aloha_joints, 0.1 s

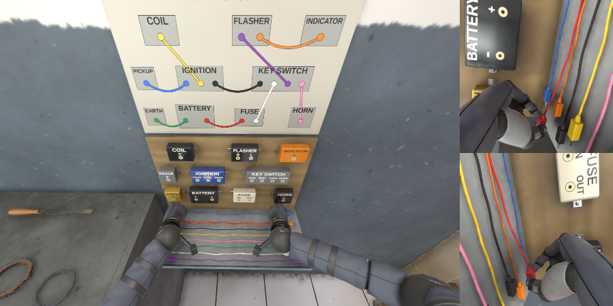R joints 35 34 -73 89 -17 -65 45, 574 -216 40, 34 -55 -76, 92 38 13, 2, tips 15 34 124, 16 58 125, 7 45 66, -10 42 58, -22 41 53. L joints 9 16 -26 88 -25 -47 5, 585 232 39, 36 54 -76, -90 43 -12, 2, tips 14 -34 124, 16 -58 125, 7 -45 64, -10 -42 57, -22 -41 52. Torso joints 818. Base. Head 0 39. Camera 138 -1 742, 78 -1 -62, -1 -100 0
[0.164, 0.275, -0.457, 1.536, -0.429, -0.820, 0.087, 0.03, 0.014, -0.034, 0.124, 0.016, -0.058, 0.125, 0.007, -0.045, 0.064, -0.010, -0.042, 0.057, -0.022, -0.041, 0.052, 0.603, 0.588, -1.278, 1.556, -0.298, -1.126, 0.793, 0.02, 0.015, 0.034, 0.124, 0.016, 0.058, 0.125, 0.007, 0.045, 0.066, -0.010, 0.042, 0.058, -0.022, 0.041, 0.053, 0.818, 0.000, 0.000, 0.000, -0.008, 0.672]

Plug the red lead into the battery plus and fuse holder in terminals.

[0.016, 0.378, -0.454, 1.752, -0.377, -0.809, 0.071, 0.00, 0.015, -0.042, 0.122, 0.017, -0.052, 0.123, 0.007, -0.045, 0.065, -0.010, -0.042, 0.057, -0.022, -0.041, 0.053, 0.548, 0.708, -1.321, 1.767, -0.351, -1.155, 0.826, 0.01, 0.016, 0.041, 0.122, 0.017, 0.052, 0.124, 0.007, 0.045, 0.065, -0.010, 0.042, 0.058, -0.022, 0.041, 0.052, 0.818, 0.000, 0.000, 0.000, -0.008, 0.673]
